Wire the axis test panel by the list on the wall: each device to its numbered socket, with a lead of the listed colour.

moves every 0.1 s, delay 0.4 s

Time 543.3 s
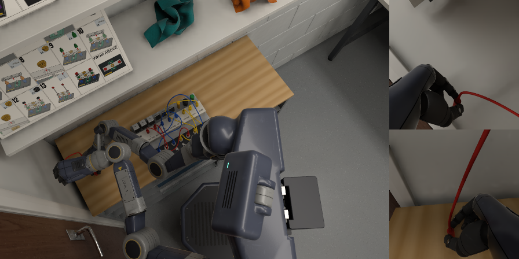C571 R387852320511578439402500482005t515532624i516560626m506544574r490541566l478539560e469798317 L384771302439577480572564525002t515466624i516443625m506455563r490457556l478459551e457766245

Rt502517494i503484493
Rm500500497r500500497l501501497
Rt502517495i503484494m500500497r500500497l501500497
Rm500500497l500500498
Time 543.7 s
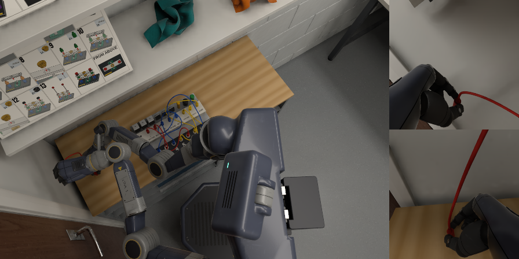C571 R387852320511578439402500482003t515532624i516557625m506544574r490541565l478539559e469798317 L384772302439577480572564525002t515466624i516443625m506455563r490457556l478459551e457766245

Rm500500497r500500497l500500498
hold
Rm500500497r499501497l500501498
hold
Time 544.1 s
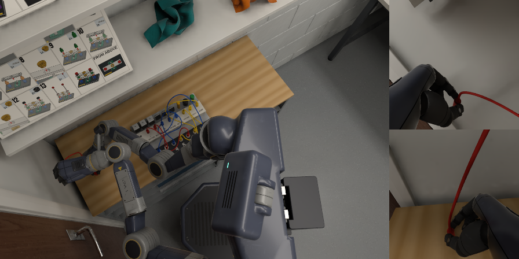C571 R387852320511578439402500482002t515534624i516557625m506544570r491541561l479539555e469798317 L384771302439577480572564525002t515466624i516443625m506455563r490457556l478459551e457766245

hold
R501492499500501500500m500500497r500501498l500501498 L504497497502501499500e497498495
R501481499 L509494494505502498500
R503468500500505500500 L511493492509503496500
R504457500500510500500 L509495493512504494500
R513455503499513499500 L506495494513504494500
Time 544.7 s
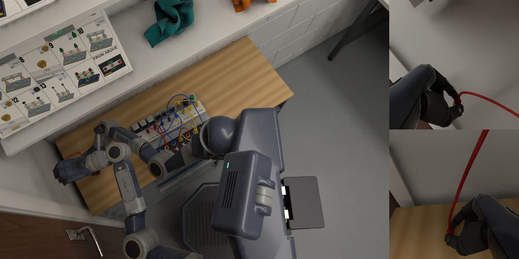C571 R387852320511578439402500482002t515534624i517558626m507544566r490541558l478540553e469798317 L384772302439577480573564525002t515466624i516443625m506455563r490457556l478459551e457766245

R525458510498516499500e520510480 L504496495513504494500
R534463515498518499500e525512482 L504497496513504494500
R536466515499518499500e527512486 L504497495513504494500
R537468515499518499500e526511490 L504497495513505494500
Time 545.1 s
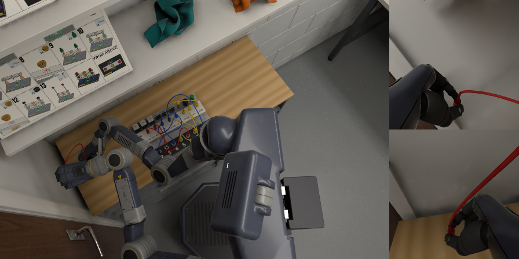C571 R388837320505578438400500492002t515534624i517557626m507544563r490542556l478541551e472799311 L387769300444583494578555530002t515466624i516443625m506455563r490457556l478459551e456767239

R537469516498518499500e524510493 L504497495513505494500
R539469516498518499500e521509495 L504497494513504494500
R540468517498517499500 L504497495513504494500
R539469517499514499500 L506496494512504495500
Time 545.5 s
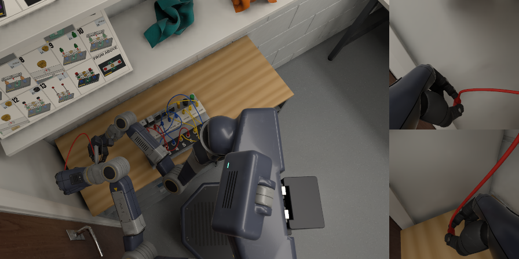C571 R401821327488577438402501519002t515534624i517557626m507544563r490542556l478541551e483805303 L389769299452586514584541534002t515466624i516443625m506455563r490457556l478459551e456770234

R536472516499509499500 L510494493510504496500
R525481511499505499500 L510494494507503498500
R511492505 L505497497503501499500
R503498501
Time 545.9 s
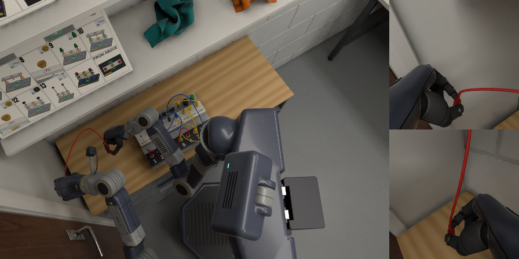C571 R417807334473576441410502545002t515534624i517557626m507544563r490542556l478541551e493809301 L391767298461586534590526535002t515466624i516443625m506455563r490457556l478459551e456775229

R501500500
hold
hold
hold
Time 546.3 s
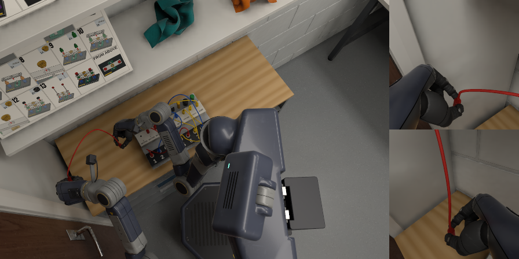C571 R426800338469576443414503551002t515534624i517557626m507544563r490542556l478541551e493809302 L393766297465584542592521534002t515466624i516443625m506455563r490457556l478459551e457778226

L502499499
L502499499
hold
hold
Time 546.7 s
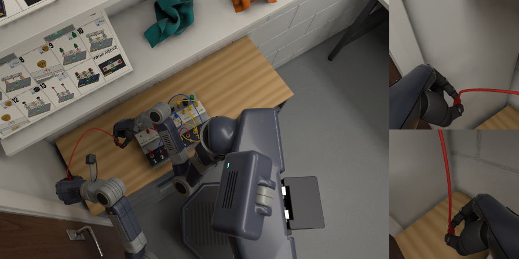C571 R426801338470576443414503550002t515534624i517557626m507544563r490542556l478541551e493809302 L393766297465584542592521534002t515466624i516443625m506455563r490457556l478459551e457777226

hold
Rt503516494m500501499r500501500 B500500499
B498501492
B496503478
B494506464
Rt502513496i501486495l500501500 B492508451
Rt502508498i501491497 B489510441
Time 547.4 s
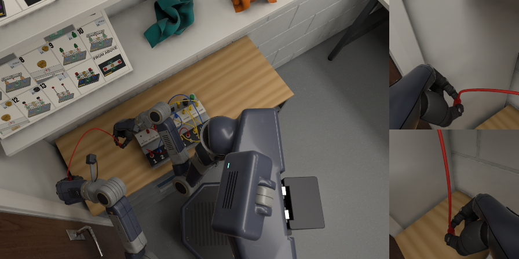C571 R426801338469576443414503551002t515534624i517557626m507545563r490542556l478541551e493809302 L394766297465584542592521534002t515466624i516443625m506455563r490457556l478459551e457777226

Rt501506498i501493497m500500501 B488511433
B488512429
Ri501493498 B488512427
Rl501499501 B488511429
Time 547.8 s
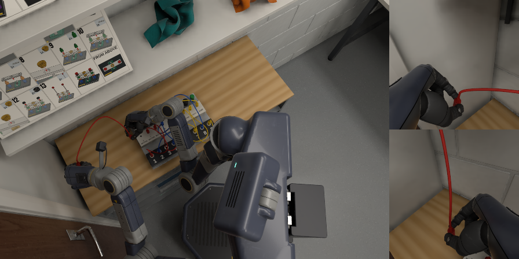C571 R438801349463576447421504561002t516534624i516558626m507545562r490543556l478542551e499809305 L401766312471584546595521523002t515466624i516443625m506455563r490457556l478459551e456778233

B488510434
B490509442
B492508452
B494506465
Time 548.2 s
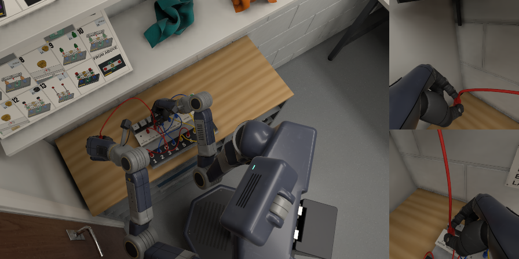C571 R463801364452576456435503576003t517534624i516558625m507545563r490543556l478542551e512809308 L419766336481584551598521502002t515466624i516443625m506455563r490457556l478459551e455777246

B496503479
hold
hold
hold
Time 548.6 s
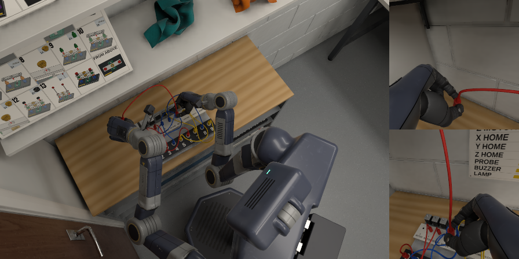C571 R483801372445576465449503586003t517534624i516558626m507545563r490543556l478541552e524809308 L435766352490584554597521486002t515466624i516443625m506455563r490457556l478459551e456777258

Rt499507498i501492497
hold
hold
hold
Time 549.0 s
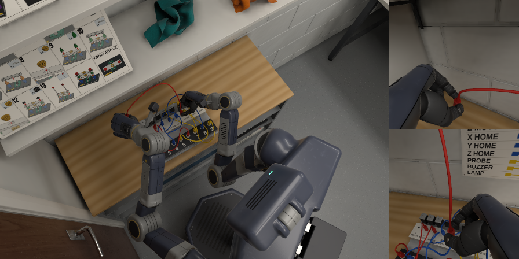C571 R486801373445576466451504587003t517534624i516558626m507545563r490543556l478541552e526809308 L438766354491584554596521483002t515466624i516443625m506455563r490457556l478459551e457777260

hold
L500519501501501499500
L499539503502503498500
L499550504502505497500
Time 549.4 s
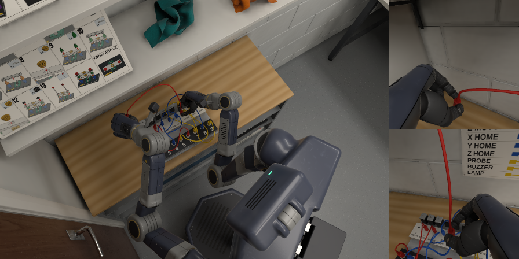C571 R486801373445576466451503587003t516534624i516558625m507545563r490543556l478541552e526809308 L438766354491584554596521483002t515466624i516443625m506455563r490457556l478459551e457777260

L498552505503507495500e508527478
L498554505504509494500e509525476
L498554505505509493500e510523477
L498554504504509493500
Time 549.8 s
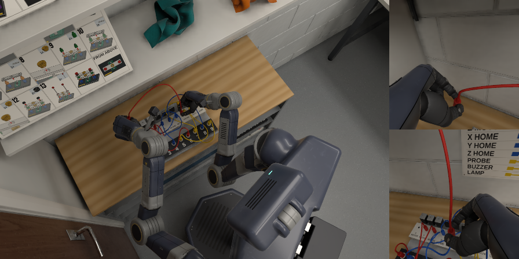C571 R486801373445576466451503587003t516534624i516558625m507545563r490543556l478541552e526809308 L438777355495583556596519481002t515466624i516443625m506455563r490457556l478459551e459783257

L498554504504510493500
L498554505504510493500
L498554505504509493500
L498551503503507494500e501503495
